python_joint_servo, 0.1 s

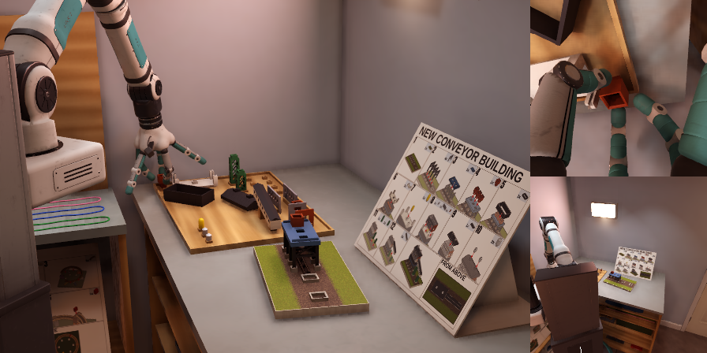R joints -15 45 101 -4 23 -49, 628 145 38, 19 2 -98, 36 93 9, 34, tips 0 -26 147, 113 -37 129, 15 21 147, -15 20 147, -113 -37 129. Torso joints 763. Base. Camera -912 -1141 661, 81 50 -30, 52 -85 -2
arm.servo_j([-0.261, 0.794, 1.756, -0.077, 0.402, -0.861])
arm.gripper.move(0.034)
arm.move_thumb(0.000, -0.026, 0.147)
arm.move_index(0.113, -0.037, 0.129)
arm.move_middle(0.015, 0.021, 0.147)
arm.move_ring(-0.015, 0.020, 0.147)
arm.move_little(-0.113, -0.037, 0.129)
torso.move(0.763)
base.move(0.000, 0.000, 0.000)

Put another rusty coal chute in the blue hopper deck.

arm.gripper.move(0.030)
arm.move_thumb(0.000, -0.022, 0.147)
arm.move_index(0.112, -0.037, 0.129)
arm.move_middle(0.013, 0.018, 0.147)
arm.move_ring(-0.013, 0.017, 0.147)
